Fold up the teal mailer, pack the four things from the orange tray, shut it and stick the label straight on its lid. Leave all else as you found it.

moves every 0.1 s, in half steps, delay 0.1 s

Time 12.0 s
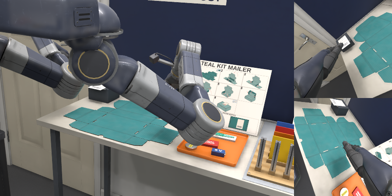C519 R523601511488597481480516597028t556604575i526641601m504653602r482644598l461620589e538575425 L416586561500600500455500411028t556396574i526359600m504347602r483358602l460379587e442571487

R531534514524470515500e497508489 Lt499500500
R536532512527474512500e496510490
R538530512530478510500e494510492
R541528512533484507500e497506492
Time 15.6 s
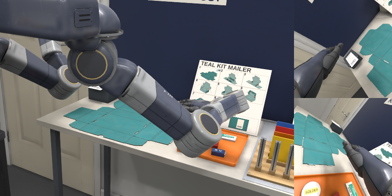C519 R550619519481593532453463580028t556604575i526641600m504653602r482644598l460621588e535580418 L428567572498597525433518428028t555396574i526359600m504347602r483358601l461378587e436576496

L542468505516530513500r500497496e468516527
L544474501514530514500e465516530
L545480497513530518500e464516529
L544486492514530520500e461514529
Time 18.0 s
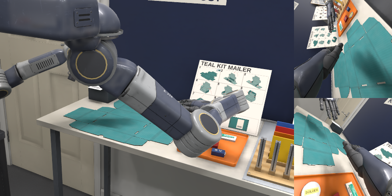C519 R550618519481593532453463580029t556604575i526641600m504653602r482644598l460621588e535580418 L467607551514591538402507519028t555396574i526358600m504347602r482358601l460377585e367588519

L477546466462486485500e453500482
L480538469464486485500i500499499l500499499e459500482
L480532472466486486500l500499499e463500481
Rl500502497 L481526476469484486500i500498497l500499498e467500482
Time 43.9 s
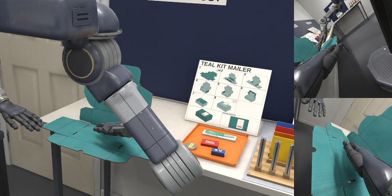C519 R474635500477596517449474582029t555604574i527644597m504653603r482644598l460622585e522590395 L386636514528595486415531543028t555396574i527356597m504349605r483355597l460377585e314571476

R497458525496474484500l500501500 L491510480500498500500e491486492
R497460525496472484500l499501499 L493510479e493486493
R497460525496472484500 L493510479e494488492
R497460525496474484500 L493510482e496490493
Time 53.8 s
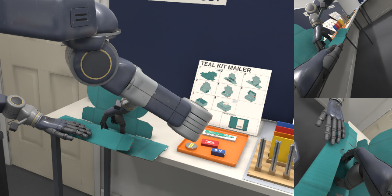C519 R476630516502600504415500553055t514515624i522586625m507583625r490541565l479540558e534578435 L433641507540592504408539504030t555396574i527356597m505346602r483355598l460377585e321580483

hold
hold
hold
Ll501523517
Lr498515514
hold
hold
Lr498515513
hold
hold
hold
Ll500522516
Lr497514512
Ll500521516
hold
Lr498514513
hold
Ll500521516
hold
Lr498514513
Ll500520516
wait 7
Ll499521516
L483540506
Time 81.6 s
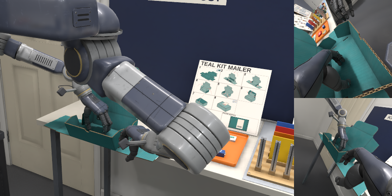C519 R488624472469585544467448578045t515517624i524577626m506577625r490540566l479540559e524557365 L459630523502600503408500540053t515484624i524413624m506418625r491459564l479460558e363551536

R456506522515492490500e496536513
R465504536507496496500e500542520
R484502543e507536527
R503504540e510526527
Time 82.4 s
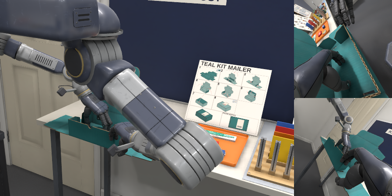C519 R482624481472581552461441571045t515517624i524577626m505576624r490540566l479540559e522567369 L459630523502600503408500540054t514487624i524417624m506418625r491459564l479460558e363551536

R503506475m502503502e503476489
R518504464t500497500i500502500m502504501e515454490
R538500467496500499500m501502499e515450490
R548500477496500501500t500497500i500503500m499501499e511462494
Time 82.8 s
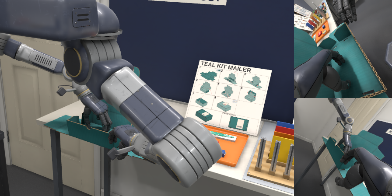C519 R483625476471581551460442571047t515516624i524578626m507580627r490540566l479540559e523562367 L459630523502600503408500540054t514486624i524416624m506417625r491459564l479460558e363551536

R532500490t500497500i500504500m499502499
R510500498t500497500
hold
hold
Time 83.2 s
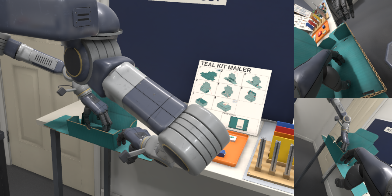C519 R490625472471582549461443572055t515512624i524582626m506582625r490540566l479540559e524557366 L459630523502600503408500540054t514486624i524416624m507417625r491459564l479460558e363551536

hold
R520496503500492497500t500499500i500501500m500501500
R542494505499484496500t500496500i500504500m500504500e526486522
R558500504499486496500e513500513
R566506498501494499500t500497500i500503500m500503500e493518499
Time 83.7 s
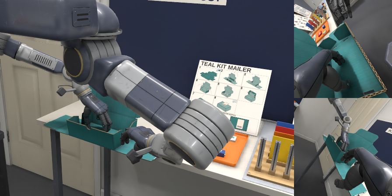C519 R495624473469583547455444570058t515510624i524584626m506584625r490540566l479540559e527555368 L459630523502600503408500540054t514486624i524416624m507417625r491459564l479460558e363551536

R568512491504500501500t500496500i500504500m500503500e473538488
R563518484504506504500t500496500m500503500
R559522479504510504500t500495500i500505500m500505500e481520490
R555524475506510503500e493510499
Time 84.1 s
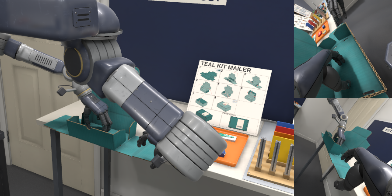C519 R510626470468581549455442568068t515505624i524589626m506588625r490540566l479540559e523562367 L459630523502600503408500540054t514486624i524416624m507417625r491459564l479460558e363551536

R551526474506508503500t501495500i500505500m500505500e499506501
R546530475504508501500e499512504
R534540480501506501500t500495500i500504500m500505500e494524509
R522550486501504501500t500496500i500503500e487542513
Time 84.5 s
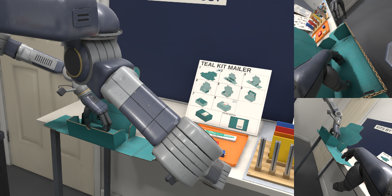C519 R522632465470579554461438568079t515500624i524594626m506594625r490540566l479540559e522564367 L459630523502600503408500540054t514486624i524416624m507417625r491459564l479460558e363551536

R508562494t500496500i500504500m500504500e479558519
R494568503t500497500m500503500e473562522
R479556510
R466538517
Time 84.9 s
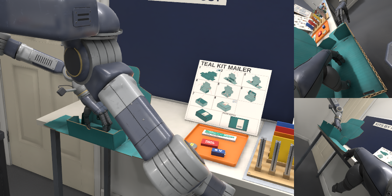C519 R524647463470578556463437568089t515495624i524599626m507599625r490540566l479540559e517578372 L459630523502600503408500540054t514486624i524416624m507417625r491459564l479460558e363551536

R461514520e500506503
R462490522e511484494
R473464513e518466487
R487446507t500501500e521454484
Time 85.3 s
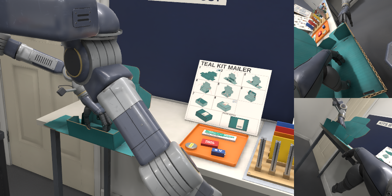C519 R517649467470578555463437568090t515494624i524599626m507599625r490540566l479540559e517578372 L459630523502600503408500540054t514486624i524416624m507417625r491459564l479460558e363551536

R493438507499496499500t500506501i499499500m500498500r500500499e520456486
R496436510494490497500t500512502i499496501m500495500r500500497l500500498e514466489
R497438517491484494500t501522502i499490502m500489500e520470500
R496438524490478493500t501525500i500487502m500488500r500500497l501500497e534466517
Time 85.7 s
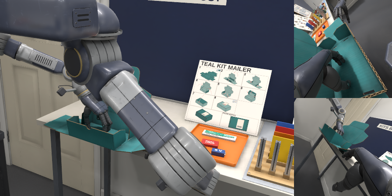C519 R515637469469579552460439569082t515500625i523598626m507596625r490540565l479540559e521568368 L459630523502600503408500540054t514486624i524416624m507417625r491459564l479460558e363551536

R495440531490474493500t502533495i499482500m499485498r500500497e540472528
R492444537491474494500t501524494i499485498m499488498r500500497l501501498e544474538
R489446545493476493500t499484499i501501497m500502500r500501503l500499504e543482545
R485448550493476493500t498482502i501499499m501499502l500499504e542486555
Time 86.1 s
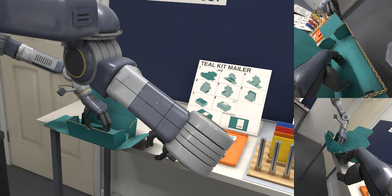C519 R514624474465585540444447564027t517535623i522578627m506577624r490540561l479540555e530562374 L459630523502600503408500540054t514486624i524416624m507417625r491459564l479460558e363551536

R484454554493474493500t499477502i501507500m501509502e539494563
R481460557496474493500t500493500i500501500m500504501r500500502l500500501e539492572
R477464555496476493500t500494500i500504500m500509500
R472466551496478493500t500498500i500501500m500505500
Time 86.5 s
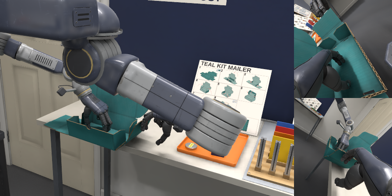C519 R510612487463589527428454552055t515512624i523582626m507582626r491541566l479539560e541558392 L459630523502600503408500540054t514487624i524416624m507417625r491459564l479460558e363551536

R461470546497484494500
R450476540499490499500m500501500e516486549
R444486535501496501500e509498539
R441496532503498506500e503512531
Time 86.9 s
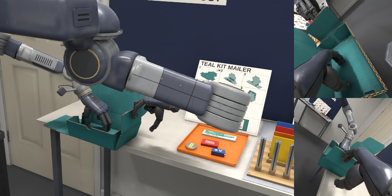C519 R503607496463590521422457545059t515510625i523583626m507586626r491541566l479539560e545555402 L459630523502600503408500540054t514487624i524416624m507417625r491459564l479460558e363551536

R444508529503500506500m500500499e499520530
R448518527503502506500m499499500e495528528
R456530522504500504500m499499500e492534523
R465538519503500503500i501500500m500501500e490534521
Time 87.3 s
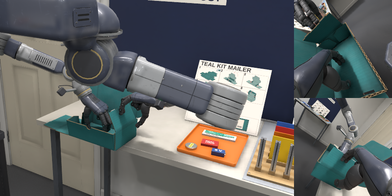C519 R491608503459588523423453544058t515510625i523582626m506585625r491541566l479539560e545558409 L459630523502600503408500540054t514487624i524416624m507417625r491459564l479460558e363551536

R476540513t500505500i500498500m500498500r500500499l500500499e492526517
R485538507499500496500t500511499i500495499m500495499r499500497l500500498
R493530504494500486500t501521497i499489499m500489498l500500497
R497522503488500478500t502525495i499486498m500486498r500500497l501500497
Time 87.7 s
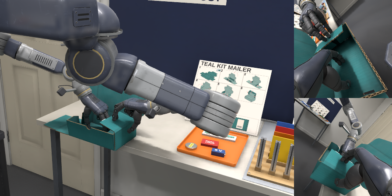C519 R485617506460588523423453544048t515518624i523580625m506582625r490541564l479539558e544563414 L459630523502600503408500540054t514486624i524416624m507417625r491459564l479460558e363551536

R499516501483500472500t502522495i499484498m500486498r500500497l501501497
R496514501484500470500t501509498i500492499m500493499
R494512503487500476500t500501500i500496500m500498500r500500497l500501498e511434552
R494510503490500482500t499497501i500499500m500502501l500500498e505448544
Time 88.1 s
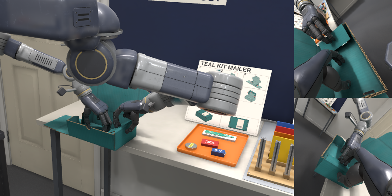C519 R486620505478597513416474548027t516529622i523570625m506571623r490541561l479540555e547549424 L459630523502600503408500540054t514487624i524416624m507417625r491459564l479460558e363551536

R496510501494500489500t499496501i500501500m500503501r500501497l500500498
R497508500497500494500t500496501i500502501m500503501l500501498
Rt500496501i501502501r500501500l500501500
R501504499r500500502l500500502
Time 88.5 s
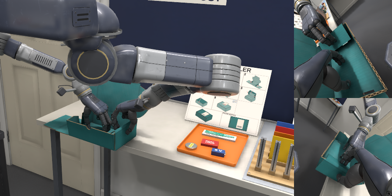C519 R485621506484598509414482548034t515524623i523572625m506574624r490541558l479540553e548545427 L459630523502600503408500540055t514486624i524416624m507417625r491459564l479460558e363551536

Rt500497500m500501500r500500503 L490518502
Rt500496500i500502500m500500501r500499504l500499504 L490498502
L490474502t501503500m500499500l500500501e499474504
R501500499 L496460501r500501501e496468504
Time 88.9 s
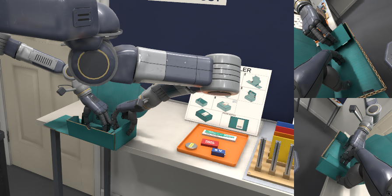C519 R485621506484598509414482548041t515520624i524575625m506576625r490541562l478540556e548546427 L458629523500600503408499540057t515488625i524416625m506417625r491459564l479460558e362549537

Rr500500502l500500502 L497458503503502500500t500498500i500504501m500503501r500501502l500501502e497472503
Rr500500502 L496458504503504497500t500495500i500503500m500502500r499500501l500500501e492478500
Rr500500502 L494456509503504497500t500497500i500504500m500503500
Rm500498499r500500502l501500501 L494456511504504496500i500501500
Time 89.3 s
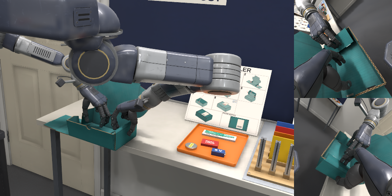C519 R485621506484598509414482548042t515519624i524576625m506576626r490540564l478540558e548545427 L457620525501600505409499542052t515486624i524420625m506418625r490460566l479461560e360543537

L492460514506504497500t500495500i499503500m500504500r500500499l500500499
L483468517506504497500t500496500i500505500m500505500r500500501l500501500
Ri500499500l500499501 L475474520506506497500t500496500m500505500r500500501
L462484527507506496500t500496500i500505500m500505500e462502485
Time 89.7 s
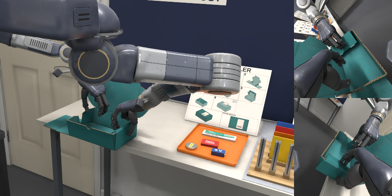C519 R485621506484598509414482548042t515518624i524576625m506575625r490540566l479540559e548545427 L454611529504600509411500545043t515482624i524424625m506423625r490460566l478461559e354541535

L457494530508506494500t500496500i500505500m500505500e459502482
Rm500498500 L462510524507506496500t500496500i500505500m500505500e466514483
L473526516504504499500t500496500i500505500m500505500
L485542507t500496500i500504500m500504500
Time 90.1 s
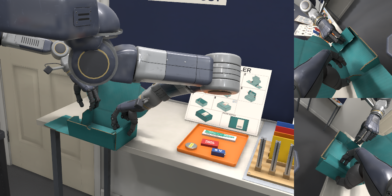C519 R485621506485598509414482548041t515518624i524575625m506575625r490540566l479539560e548545427 L447611535508599514413500549034t515478624i524429625m506428625r490460566l478461560e347542532

L493552501t500496500i500505500m500505500
L499542499501500499500t500495500m500504500
Rm500499500 L500524497t500498500i500501500m500501500
Rm500499501 L499510499t500494498i500503499m500502499r500500498l501499499e506500503
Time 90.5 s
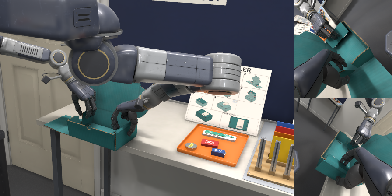C519 R485621506485598509414482548041t515518624i524575625m506575625r490540566l479539560e548545427 L445621536509598515413500549023t515473625i524435625m506435625r490460566l478461560e346550531

Lt500498499i500501500m500501500r500500499l501500500e507494504
Lt500495499i500503500m500503500r500500499l500500499
Lt499500501i500501501r500500501l500500501
Lt500502501i500499500m500500501
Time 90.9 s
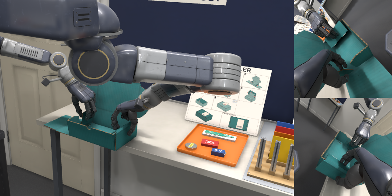C519 R485621506485598509414482548041t515518624i524575625m506575626r490540566l479539560e548545427 L445622536509598515413500549017t516469623i524437625m506436625r490460565l479461559e347549531

Lt500498499i500502499m500502499r500500499l501500500
Lt500499500i500501500m500501500r501500500
Rm501500499 Lt500497500i500502500m500502500r500500499l500500499
Lt500494499i499503499m500503499r500500498l500499498
Lt500499500i500503500m500503500r500500501l500500501
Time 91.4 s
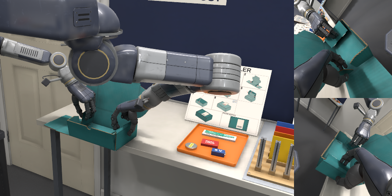C519 R485621506485598509414482548041t515518624i524575625m507575625r490540566l479539560e548545427 L445622536509598515413500549011t515466624i524440625m506439625r490460565l479461558e347549531

Li500500501m500501500r500500501l500500501
Rm499500500 Lt500498500i500501500m500501500r499500500l501500500
Lt500502500i500499500m500499500r499500500l500500501
Lt500497499i500502499m500502499r500500499l500500499
Lt500500501i500501501m500501501r500500501l500500501
Lt500498500i500501500m500501500r501500500l501500500
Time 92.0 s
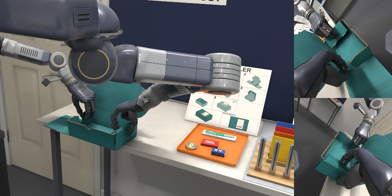C519 R485621506485598509414482548042t515518624i524575625m506575625r490540566l479539560e548545427 L445622536509598515413500549008t515465623i524441625m506441624r490460565l478461559e347549531

Lt500494499i499503499m500502499r500500498l500500498
Lt499500500i500501500m500501500r500500501l501500500
Rm500499500 Lt500497500i500503500m500502500r500500499l500500499
Lt501494498i500504499m500503499r500500497l500499498
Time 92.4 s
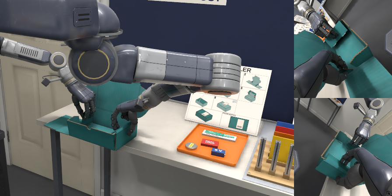C519 R485621506485598509414482548042t515518624i524575625m506575625r490540566l479539560e548545427 L445622536509598515413500549004t515462623i523443625m506443625r490460565l479461559e347549531

Rm500499500 Lt501491497i499505498m500505498r500500497l501500497
Rm500499501 Lt500502500i500499500m500499500r500500502l500500502
Lt500499500i500501500m500501500r500500502l500500502
Lt501494498i500503499m499503499r500499499l500499499
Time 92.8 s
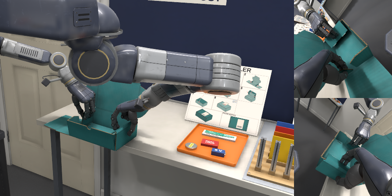C519 R485621506485598509414482548041t515518624i524575625m506575626r490540566l479539560e548545427 L445622536509598515413500549002t515461623i523445625m507444624r490460565l479461558e347549531

Lt501492498i499504499r500500497
Lm500504499r500500497
L499500496r500500497l500500498
L497504494t500493498i500504499l500499498
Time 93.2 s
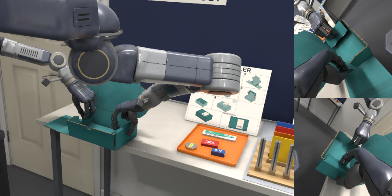C519 R485621506485598509414482548041t515518624i524575625m506575626r490540566l479539560e548545427 L445622536509598515413500549000t515460623i523446625m506445625r490460562l479460556e347549531

L496506493m499504498r500500497l500499498
Rm500499499 L496508493t501492497i499505498l500499498
L496508493r500499497l500499498
L497506494
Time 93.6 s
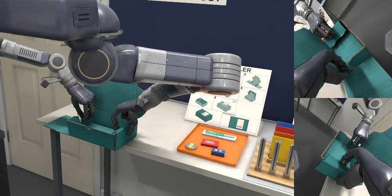C519 R485621506485598509414482548041t515518624i524575625m506575625r490540566l479539560e548545427 L445623535509598515413500549000t515460623i523446625m506445624r490459558l478458553e346550531

L499504496
Lr499499499l500500499
hold
L499500499
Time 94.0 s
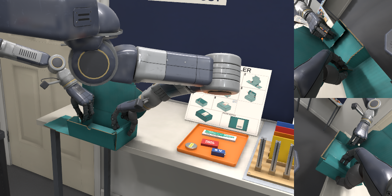C519 R485621506485598509414482548041t515518624i524575625m506575625r490540566l479539560e548545427 L445624534509598515413500549000t515460623i523446625m506445624r490458556l478458551e346550530

hold
R499504499496500490500
R497510500490500482500
R494512500486500475500t500504500i500498500m500498500r500500499l500500499
R494510500483500469500t501507500i500496500m500497500r500500497l501500498e471414589
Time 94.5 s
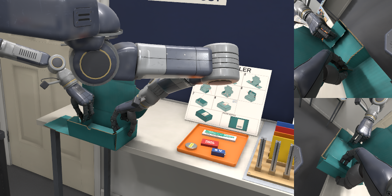C519 R485622506494600504413493549041t515519624i524575625m506575625r490540566l479539560e547540432 L444624534509598515413500549000t515460623i523446625m506445624r490458556l478458551e346550530

R496508501481500468500l501500497
R496506501484500470500t500505499i500496499m500496499r500500497
R499504501488500475500t500505499i500496499m500496499l500501498
R501504499491500480500
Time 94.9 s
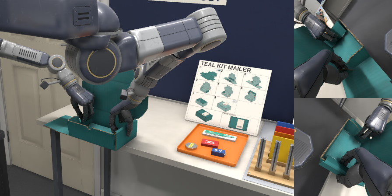C519 R485624506517598490414519548031t516524624i524570625m506571624r490540563l479539557e540523451 L444624534509598515413500549000t515460623i523446625m506445624r490458556l478458551e346550530

R503504497493500487500t500505499m500497500
R504504496494500492500t500506499i499498500m500496500
R508504494
R510506493500500500500t500503499m500498500
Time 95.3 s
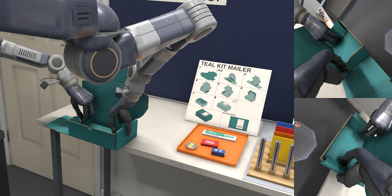C519 R486624506525596486417529547028t515526624i524569625m506570624r490540562l479540556e534517458 L444624534509598515413500549000t515460623i523446625m506445624r490458556l478458551e346550530

R508506491503500503500
R508506491501500504500r500500501l500500501
R508506491501498504500t500503500
R508506494503500506500
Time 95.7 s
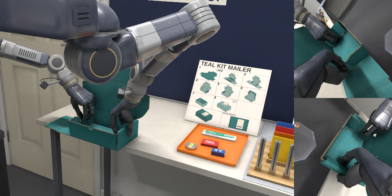C519 R487625505523597488416526547028t515527623i523569625m506570624r490540562l479540557e536518456 L444624534509598515413501549000t515460623i523447624m506445624r490458556l478458551e346550530

R506504494503500508500t500502500
R506502494503500508500
R506502494503500506500
R501502496503500506500
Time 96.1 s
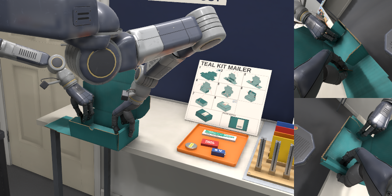C519 R488625505517598491415519548027t515527623i523569625m506570625r490540563l479540557e540523451 L444624534509598515413500549000t515460623i523447624m506444624r490458556l478458551e346550530

R501500496504500507500
R503500494506500508500t500503500i500497500m500496500
R503498494506500514500
R503496494509498520500m500496499
